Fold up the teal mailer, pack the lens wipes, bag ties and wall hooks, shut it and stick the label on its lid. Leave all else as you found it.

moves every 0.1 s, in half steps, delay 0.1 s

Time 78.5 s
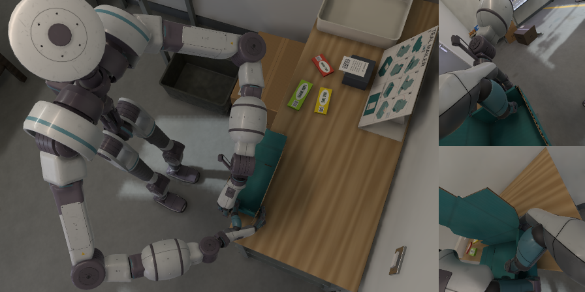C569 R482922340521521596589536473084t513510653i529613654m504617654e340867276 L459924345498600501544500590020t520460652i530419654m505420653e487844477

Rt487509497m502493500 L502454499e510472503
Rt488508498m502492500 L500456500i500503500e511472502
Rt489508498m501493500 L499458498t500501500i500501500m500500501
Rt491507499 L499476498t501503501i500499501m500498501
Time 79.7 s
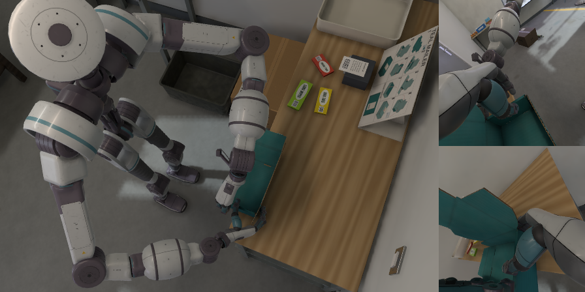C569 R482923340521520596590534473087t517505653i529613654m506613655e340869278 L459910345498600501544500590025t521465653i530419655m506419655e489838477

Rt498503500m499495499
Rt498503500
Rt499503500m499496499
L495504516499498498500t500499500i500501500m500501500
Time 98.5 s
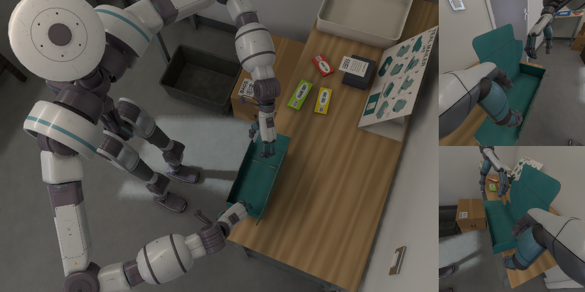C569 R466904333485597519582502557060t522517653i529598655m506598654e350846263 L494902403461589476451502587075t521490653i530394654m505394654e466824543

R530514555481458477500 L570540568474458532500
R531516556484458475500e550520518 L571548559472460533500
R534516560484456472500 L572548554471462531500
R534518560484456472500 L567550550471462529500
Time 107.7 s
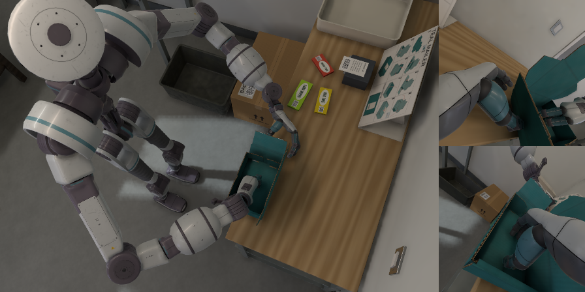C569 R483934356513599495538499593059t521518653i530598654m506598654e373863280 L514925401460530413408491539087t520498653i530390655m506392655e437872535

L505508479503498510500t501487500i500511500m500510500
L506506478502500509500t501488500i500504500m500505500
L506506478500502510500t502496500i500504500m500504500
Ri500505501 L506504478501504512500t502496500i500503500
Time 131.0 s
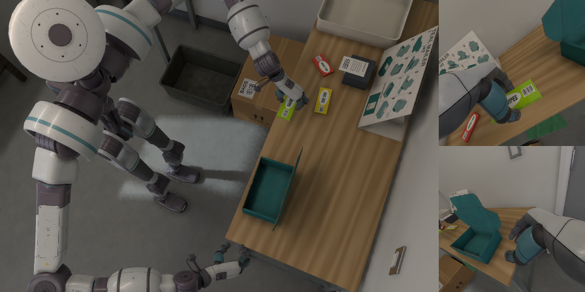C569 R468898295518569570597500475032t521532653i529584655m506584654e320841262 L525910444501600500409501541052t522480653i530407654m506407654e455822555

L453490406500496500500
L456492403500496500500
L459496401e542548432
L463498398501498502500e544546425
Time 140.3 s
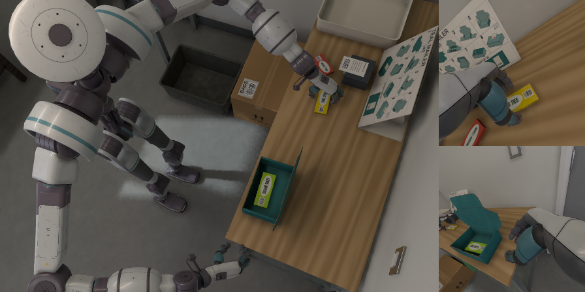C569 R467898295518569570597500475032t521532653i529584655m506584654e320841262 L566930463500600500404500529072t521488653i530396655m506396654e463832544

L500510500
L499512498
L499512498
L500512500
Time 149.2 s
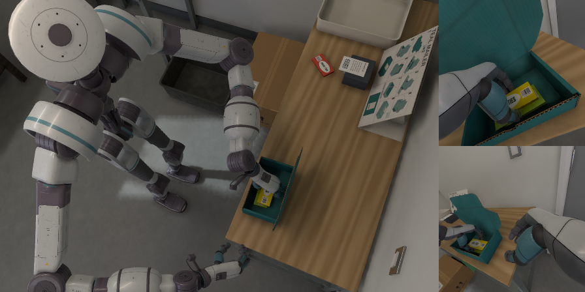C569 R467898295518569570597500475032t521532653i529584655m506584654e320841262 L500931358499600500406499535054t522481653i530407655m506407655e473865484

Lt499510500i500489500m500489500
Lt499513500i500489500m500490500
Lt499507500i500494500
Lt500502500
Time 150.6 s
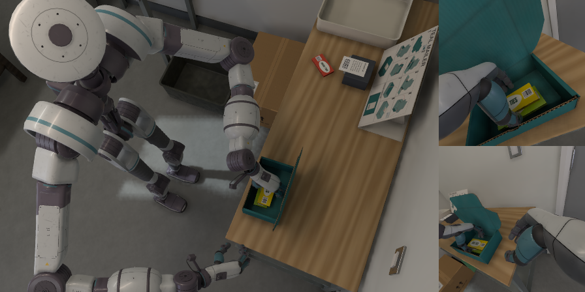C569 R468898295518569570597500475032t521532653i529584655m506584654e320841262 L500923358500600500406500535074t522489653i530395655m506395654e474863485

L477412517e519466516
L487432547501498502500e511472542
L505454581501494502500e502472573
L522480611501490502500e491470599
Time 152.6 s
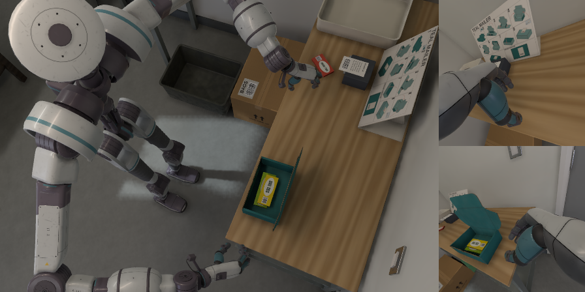C569 R467898295518569570597500475032t521532653i529584655m506584654e320841262 L547911475499600500402499481074t521489653i530395655m506395654e452821558

L576512610500474497500
L575516612500476497500
L575516612502476499500
L564526594502480499500
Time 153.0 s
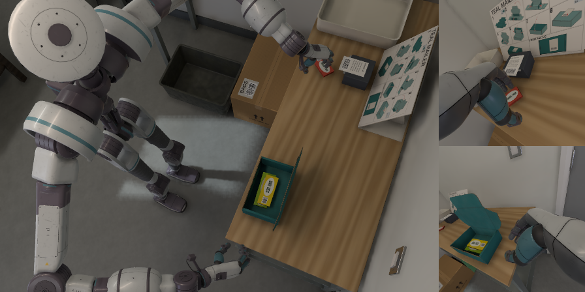C569 R467898295518569570597500475032t521532653i529584655m506584654e320841262 L563914500499600499407499463074t521489653i530395655m506395654e452821558

L548540569502484499500e513518483
L526564538502490499500e515524479
L511576515
L500560500
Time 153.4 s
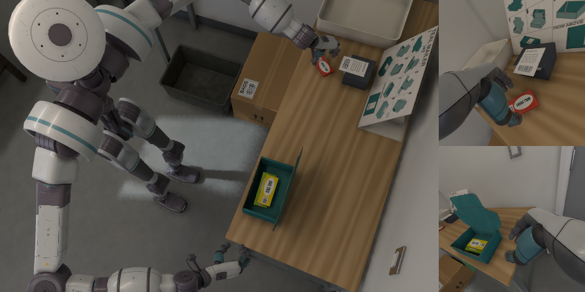C569 R468898295518569570597500475032t521532653i529584655m506584654e320841262 L570927510498600499410498456074t521489653i530395655m506395654e455826554

hold
L499502496500500497500
hold
hold
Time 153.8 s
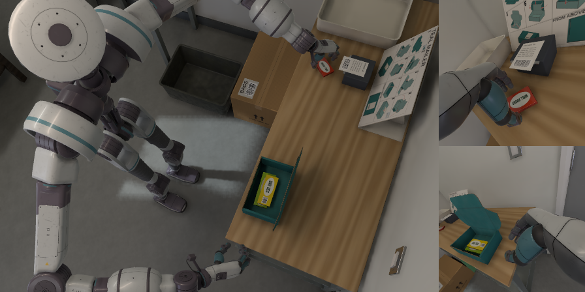C569 R467898295518569570597500475032t521532653i529584655m506584654e320841262 L570930510500600500410500455074t521489653i530395655m506395654e455828553

L502504499
L502510499
L499512498
L500512500
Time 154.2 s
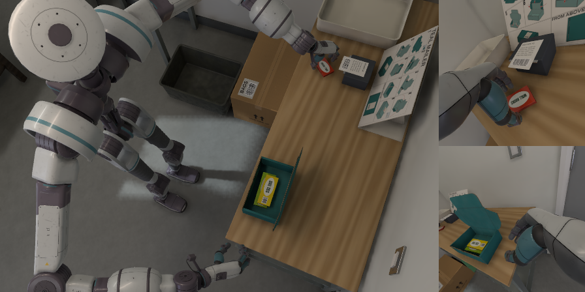C569 R468898295518569570597500475032t521532653i529584655m506584654e320841262 L570931509500600500410500456074t521489653i530395655m506395654e455829552

L500510500
L500512500
L500512500
L500512500
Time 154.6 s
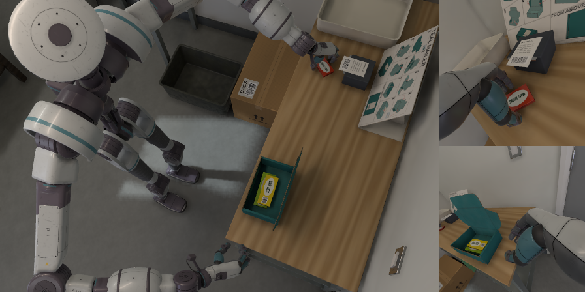C569 R467898295518569570597500475032t521532653i529584655m506584654e320841262 L570934510500600500410500456074t521489653i530395655m506395654e455830551

L500510500
L500510500
L502512499
L502512499
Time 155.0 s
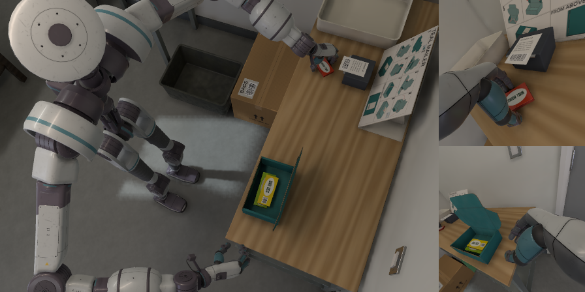C569 R467898295518569570597500475032t521532653i529584655m506584654e320841262 L571936510500600500410500456073t521489653i530396655m506395654e455831551

L499500498i500499500
hold
hold
L501500502
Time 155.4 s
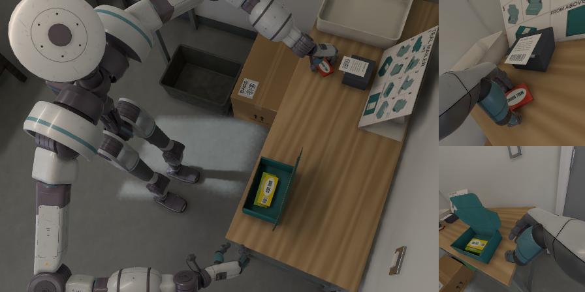C569 R468898295518569570597500475032t521532653i529584655m506584654e320841262 L570935509500600500410500456074t521489653i530395655m506395654e455831551

hold
L500500500
Lt500496500i500503500m500504500
Lt500494500i500505500m500505500
Lm500505500
Lt500495500i500505500m500505500
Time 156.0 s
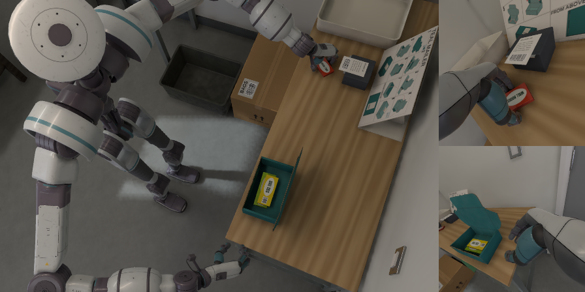C569 R468898295518569570597500475032t521532653i529584655m506584654e320841262 L570935509500600500410500456067t521485653i530398655m506398654e455831551

Lt500496500i500505500m500505500
Lt500496500i500505500m500505500
Lt500497500i500505500m500505500
Lt500496500i500505500m500505500
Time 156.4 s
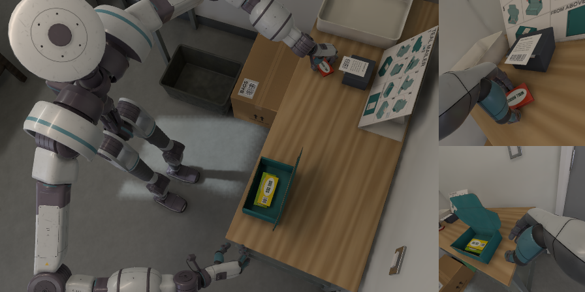C569 R467898295518569570597500475032t521532653i529584655m506584654e320841262 L570935509500600500410500456056t522480653i530403655m506404655e455831551

Li500505500m500505500
Lt500501500i500505500m500499500
Lt500497500i500502500m500501500
Lt500490499i500505499m500503499
Lt501482497i500509498m500506498
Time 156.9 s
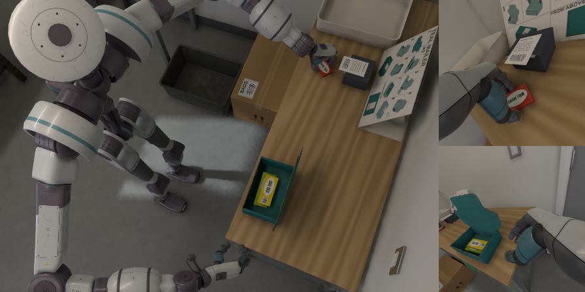C569 R467898295518569570597500475032t521532653i529584655m506584654e320841262 L570935509500600500410500456051t521479653i530407655m506407654e455831551

hold
Lt501483497i500511498m500507498
Lt501484498
L500502500
L500508500
L500510500
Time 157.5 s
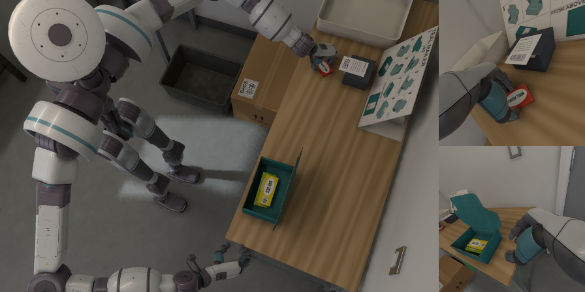C569 R467898295518569570597500475032t521532653i529584655m506584654e320841262 L570935509500600500410500456050t522478653i530408654m505407654e455832551

hold
hold
hold
L499498498
L499486498
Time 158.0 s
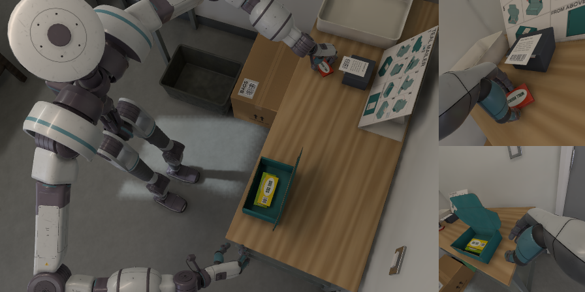C569 R467898295518569570597500475032t521532653i529584655m506584654e320842262 L570935509500600500410500456050t522478653i530408654m505407654e455831551

L502466499
L500448500
L497432500
L495426494
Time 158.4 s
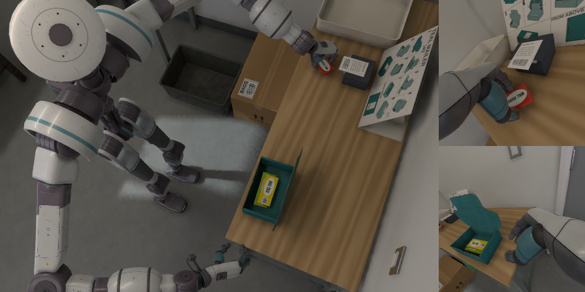C569 R468898295518569570597500475032t521532653i529584655m506584654e320841262 L570927509500600500410500455050t522478653i530408654m505407654e454827554

L484436475500506500500
L468458454501512502500
L455474432501518502500e494482512
L447484417498520501500e496486508
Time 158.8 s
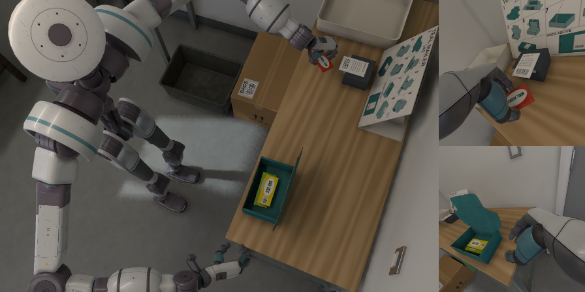C569 R467898295518569570597500475032t521532653i529584655m506584654e320841262 L565915502500600501408500461050t522478653i530408654m505407654e452822558

L443492413498522501500
L442492414498522501500
L439494413500522503500
L442492414500522503500
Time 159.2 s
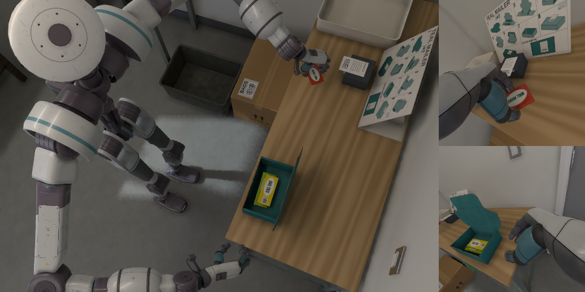C569 R467898295518569570597500475032t521532653i529584655m506584654e320841262 L553913483500600500403500477050t522478653i530408654m505407654e451822558

L443492413498524501500
L442492411498524501500e508506491
L440492412500522500500e512508486
L442492414500522500500
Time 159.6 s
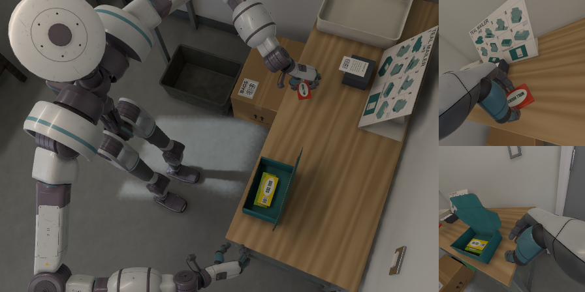C569 R467898295518569570597500475032t521532653i529584655m506584654e320841262 L540911464500600500400500494050t522478653i530408654m505407654e453824556

L442492414500522503500
L440494412500522503500
L445492411498522501500
L448492412498520501500e524524468
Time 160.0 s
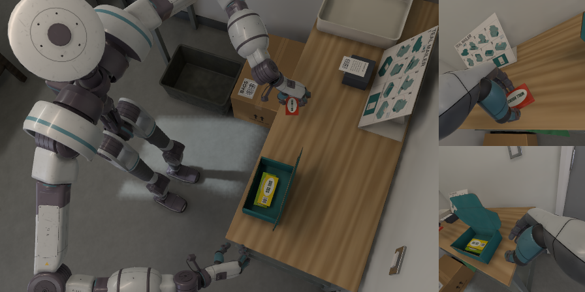C569 R467898295518569570597500475032t521532653i529584655m506584654e320841262 L527909445500600500401500511050t522478653i530408654m505407654e456829551

L450494408500516500500e529528459
L453496406500514500500
L459496404500512503500
L462502404500510503500
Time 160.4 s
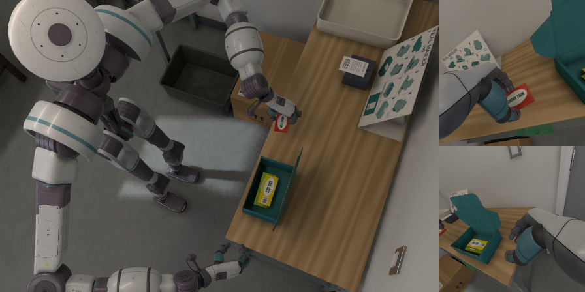C569 R468898295518569570597500475032t521532653i529584655m506584654e320841262 L516907425501600500403500523050t522478653i530408654m505407654e462837541

L465502402500508500500e534546428
L467502400500506500500e535544420
L468500399500504500500e532542415
L468500399500504500500e528540413
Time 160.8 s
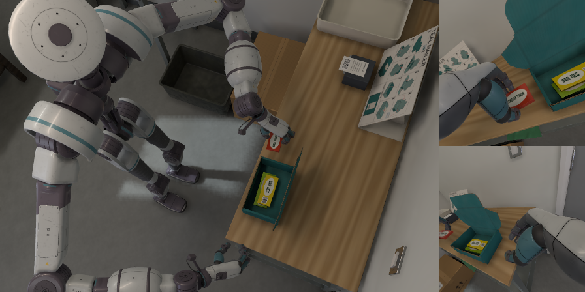C569 R467898295518569570597500475032t521532653i529584655m506584654e320841262 L509908403500600500404500528050t522478653i530408654m505407654e469847524

L468502399500506500500e525538409
L468504399500506500500e522538409
L469500401499506498500e518532407
L468500402e516528407
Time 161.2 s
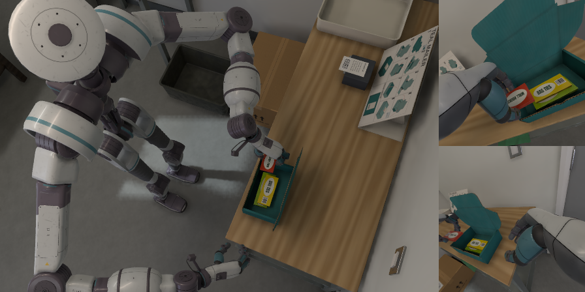C569 R467898295518569570597500475032t521532653i529584655m506584654e320841262 L502908381500600500405500532050t522478653i530408654m505407654e475854504

L474508410500504500500e509526411
L481518420500504500500e503524423
L496536444499504498500e498520447
L510552466
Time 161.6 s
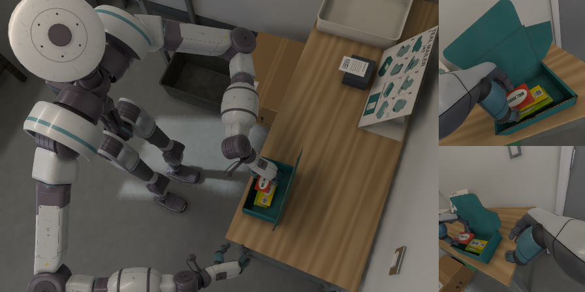C569 R468898295518569570597500475032t521532653i529584655m506584654e320841262 L497911362500600500406499535050t522478653i530408654m505407654e476859487

L517560483
L520558493
L513554498t501483497m501506499
L506544501e492510499
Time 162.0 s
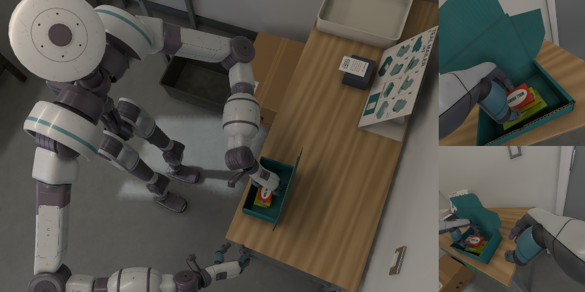C569 R468898295518569570597500475032t521532653i529584655m506584654e320841262 L500923358500600500406500535050t522478653i530408654m505407654e473864484

L501524502
hold
hold
L501504502
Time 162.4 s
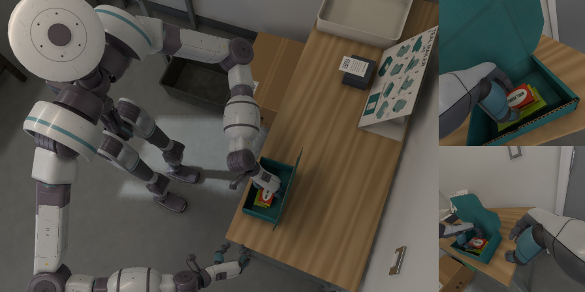C569 R467898295518569570597500475032t521532653i529584655m506584654e320841262 L501927358500600500406500535050t522478653i530408654m506407654e473864484

L500500500
L500500500
hold
hold
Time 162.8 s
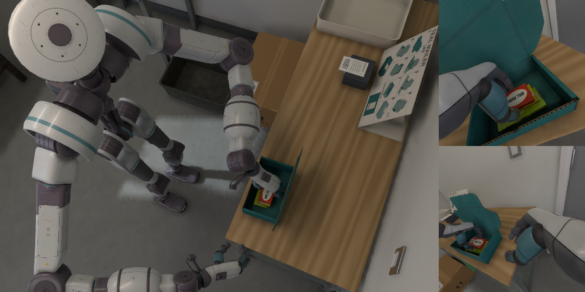C569 R467898295518569570597500475032t521532653i529584655m506584654e320841262 L501927358500600500406500535050t522478653i530408654m506407654e473864484

L500500500
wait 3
Lm500506499
L501502502t501492499i500505499m500503499
L501504502t500501500i500499500m500501500
L501504502m500499500
Li500499500
Lt500501500i500499500m500499500
Li500498500m500498500
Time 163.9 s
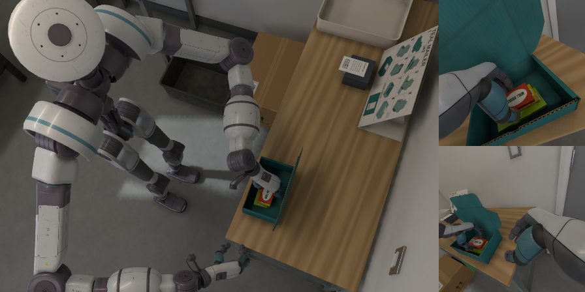C569 R467898295518569570597500475032t521532653i529584655m506584654e320841262 L501928358500600500406500535054t522480653i530406654m506406655e473865484

Lt500505500i500494500m500494500
Lt500507500i500493500m500492500
Lt500505500m500494500
hold
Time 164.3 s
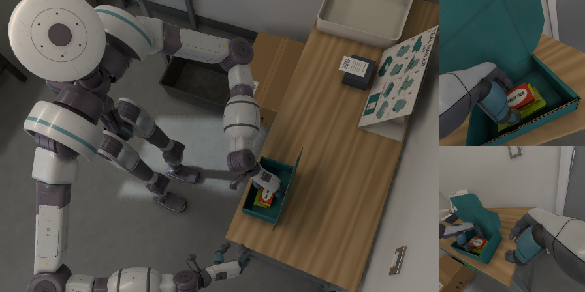C569 R467898295518569570597500475032t521532653i529584655m506584654e320841262 L501928358500600500406500535065t521485653i530400654m506399655e473865484

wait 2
Lm500499500
hold
L500498500
hold
Lm500499500
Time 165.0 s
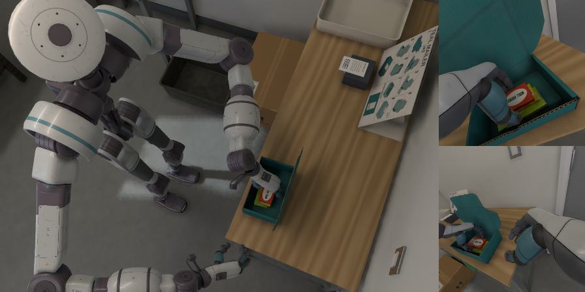C569 R467898295518569570597500475032t521532653i529584655m506584654e320841262 L501927358500600500406500535068t521487653i530398654m506398655e473864484

L500498500
L500474500
L498438501
L486414505e521470505
L468412511e520470507
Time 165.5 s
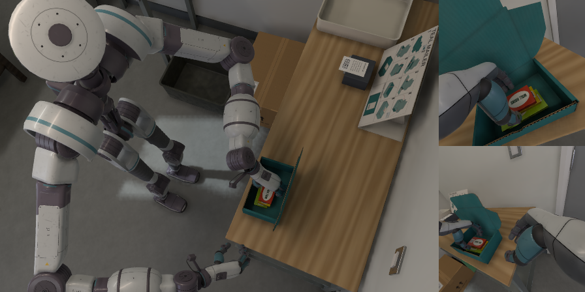C569 R468898295518569570597500475032t521532653i529584655m506584654e320841262 L500918358500600499406501535068t521487653i530398654m506397655e475861485

L470436510m500501500
L485472506
L497496502
hold
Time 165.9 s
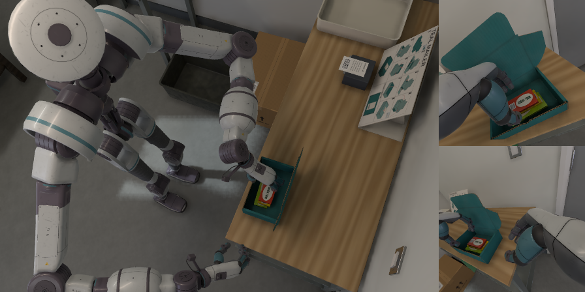C569 R467898295518569570597500475032t521532653i529584655m506584654e320841262 L496907360500600499406501535068t521487653i530398654m506398655e477859486

Lt500499500i500501500
R504498502497502500500t500501500 L506496525497500502500t500496500i500504500m500504500
R512494506496506498500t500505499i500497499m500499499 L517488564491500504500t500492500i500507500m500507500
R517490510493508498500t500502500i500498500m500499500 L526484593485500506500t500489500i500510500m500510500e484472616
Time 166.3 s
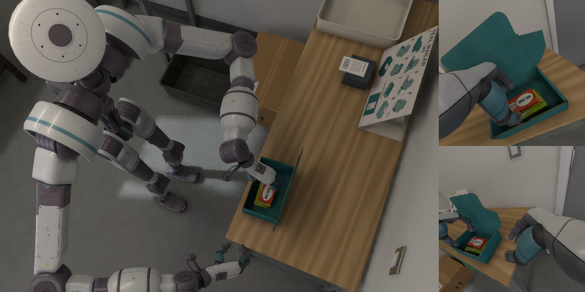C569 R468898295519570569597499474031t521532653i529584655m506584654e320841262 L497907363499600498406500535064t522485653i530400654m506400655e476857494

R518490511493510498500t500502500 L529484600483500507500t500489500i500511500m500511500e478464625
R520490510493510498500t500505499i500497500m500498500 L528486599483500507500t500490500i500512500m500511500e471460623
R520494507492510499500t500499500i501500500m500499500 L527486594483500507500t500491500i500506500m500505500e466458619
R523490508492510496500 L529484593485500506500t500493500i500504500m500505500e463452614
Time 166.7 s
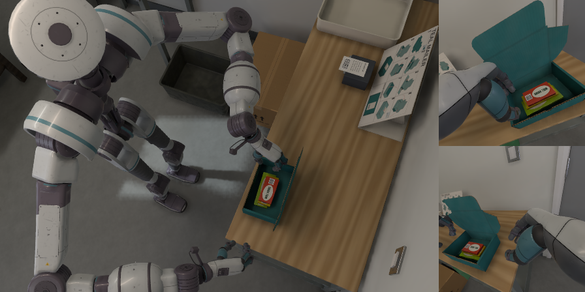C569 R473896297525573564594496467024t521537653i529581654m506582654e322839261 L503903384495599486406500535039t522472653i530414654m506413655e470849521

R525490511493510498500 L530484595485500506500t500498500i500503500m500504500e461446608
R532486514493508498500 L533480585482498506500t500498500e461444596
R537486513492508499500 L541480569480498507500t500496499i499504499m500502499
R541486512493508500500 L554478543479496505500t500499500i500501500m500501500
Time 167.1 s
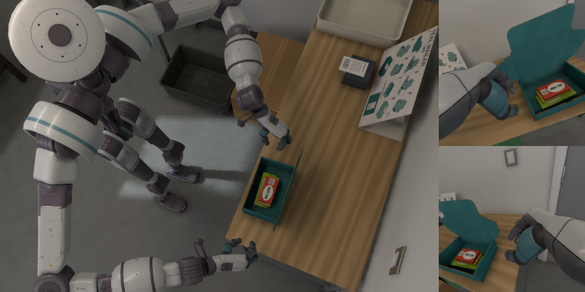C569 R479893299531576558592493461028t521534653i530582654m506582654e326843262 L509899403491596474406501535030t522468653i530418654m506417655e461838541

R544488512496508501500 L562476517475492503500t500498500i500501500m500501500
R549488513496508501500 L572474494474490502500t500494499i500504500m500503500
R553484515496508501500 L582468480473490500500t500499500i499500500m500501500
R560480518494508502500 L583468471471490501500t500501500i500498500m500499500
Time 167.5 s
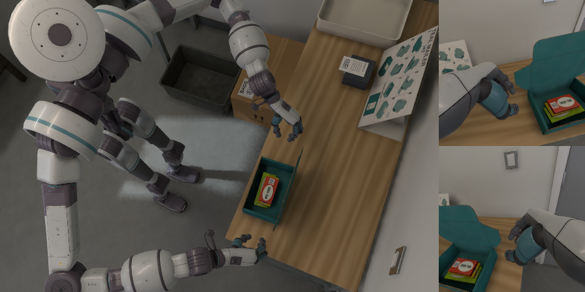C569 R489890302533578553589492456028t521534653i530582654m506582654e335850265 L524893404491589456404504529023t522463653i530421654m506419654e460836543

R566480519494508502500 L582468470470490500500e514514475
R551484515496506501500 L561478478477492499500
L527490490
L502498496
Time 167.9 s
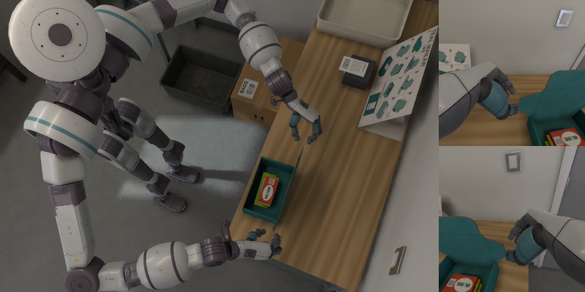C569 R501887305535580549587491452028t521534653i530582654m506582654e346855268 L539887399493580441403508522028t522466653i530417654m506418654e463838539

hold
hold
hold
R504502502
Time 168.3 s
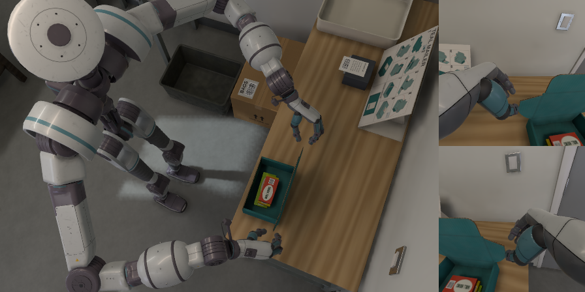C569 R500886305535580549587491452028t521534653i530582654m506582654e345855268 L538887399494580440403509522028t522466653i530417654m506418654e462838539

R506502501 L503502500
hold
hold
R500502503 L498502497t500501500i500499500
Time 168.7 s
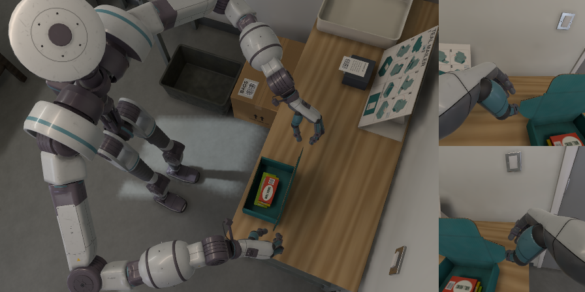C569 R501887305535580549587491452028t521534653i530582654m506582654e346855268 L539887399493580440403508522028t522466653i530417654m506418654e463839539

R509510518t500503500i500497500m500497500 L491510482t500497500i500503500m500504500
R519520536t500504500i500496500m500496500 L486520463i500504500m500505500
R524526542m500496500e529526519 L482526456
R523524538t500503500i500496500m500495500 L484522457t500497500i500504500m500505500
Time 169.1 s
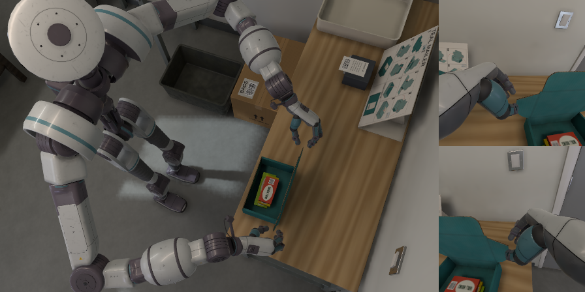C569 R504890311535580549587491452022t521537653i530580654m506579654e350860271 L536890393493580440403508522022t522463653i530420654m506421654e463844535

R512514523t500503500i500496500m500496500 L488512474i500504500m500505500
Rt500503500i500496500m500495500 Lt500497500i500504500m500505500
R498498501t500503500i500496500m500495500 L497498500499500498500t500497500i500504500m500505500
Rt500503500i500496500m500495500 Li500504500m500505500
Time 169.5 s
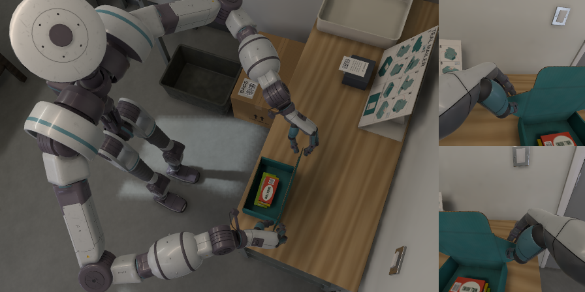C569 R506892315535580549587491452014t522540653i530575654m506574654e352862273 L535892389494580440403509522014t522461653i530425654m506427654e464846533

Rt500503500i500495500m500495500 Lt499497500i500504500m500505500
Rt500503500i500495500m500495500 Lt499497500i500504500m500505500
Rt500503500i500495500m500495500 Lt500497500i500504500m500505499
R499498498t499504500i500495500m500496500 Lt500497500i500504500m500500499
